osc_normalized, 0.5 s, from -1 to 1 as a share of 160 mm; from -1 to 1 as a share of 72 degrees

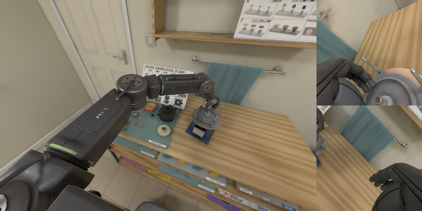R 419 -385 383, 0 0 -100, 100 0 0, 81, tips 13 -10 103, 18 89 104, 3 90 105, -11 90 102, -24 88 86. L 618 -117 206, -1 -1 -100, -66 75 0, 32, tips 12 -17 105, 20 -62 106, 5 -62 106, -8 -34 56, -18 -33 50. Base. Head 18 42. Camera 133 23 610, 71 23 -67, 31 -95 0

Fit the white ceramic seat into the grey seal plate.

[0.000, 0.000, 0.000, 0.000, 0.000, 0.000, -1.00, 0.000, 0.000, 0.000, 0.000, 0.000, 0.000, 0.000, 0.000, 0.000, 0.000, 0.000, 0.000, 0.000, 0.000, 0.000, 0.007, -0.005, -0.157, -0.039, 0.012, -0.001, 0.19, 0.000, 0.000, 0.000, 0.000, 0.000, 0.000, 0.000, 0.000, 0.000, 0.000, 0.000, 0.000, 0.000, 0.000, 0.000, 0.000, 0.000, 0.000, 0.000, 0.000]
